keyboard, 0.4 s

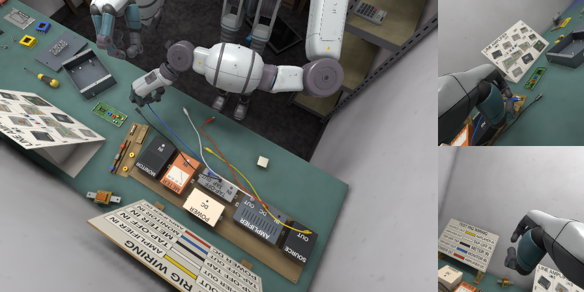R -211 416 362, 4 73 -68, -36 -63 -69, 5, tips 24 40 133, 26 77 135, 9 54 93. L -258 731 424, -21 97 -15, 85 26 45, 0, tips 24 -44 133, 27 -71 136, 9 -56 78. Base. Camera 1650, 2 94 33, 100 -3 0

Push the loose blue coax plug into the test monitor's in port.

L> d5 r23 s19 k11 e10 l5
